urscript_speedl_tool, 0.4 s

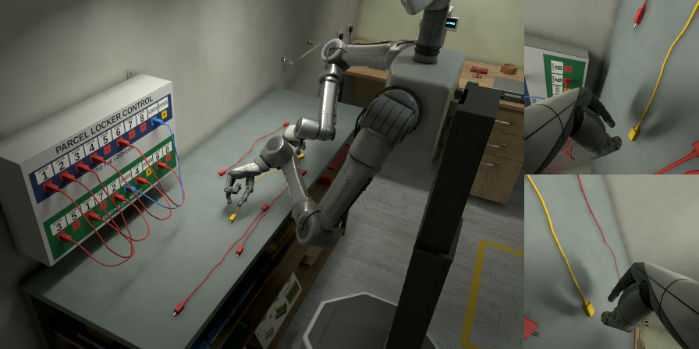R 185 960 1651, 42 77 48, -76 1 64, 11, tips 15 31 135, 16 70 136, 6 47 80, -11 43 71. L -60 960 1264, -23 77 -59, 92 -2 -38, 9, tips 16 -32 134, 16 -69 135, 7 -47 80, -11 -44 71. Base. Camera 1028, 2 56 83, 100 -3 0

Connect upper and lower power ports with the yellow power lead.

speedl(in_tool([0.003, 0.001, 0.033, 0.08, -0.01, 0.13]), a=5) # right
rq_move(230) # right
set_thumb([0.000, 0.000, 0.000]) # right
set_index([0.000, 0.000, 0.000]) # right
set_middle([0.000, 0.000, 0.000]) # right
set_ring([0.000, 0.000, 0.000]) # right
speedl(in_tool([0.012, -0.001, 0.022, -0.08, -0.02, -0.12]), a=5) # left
rq_move(230) # left
set_thumb([0.000, 0.000, 0.000]) # left
set_index([0.000, 0.000, 0.000]) # left
set_middle([0.000, 0.000, 0.000]) # left
set_ring([0.000, 0.000, 0.000]) # left
set_base([0.000, 0.000, 0.000])
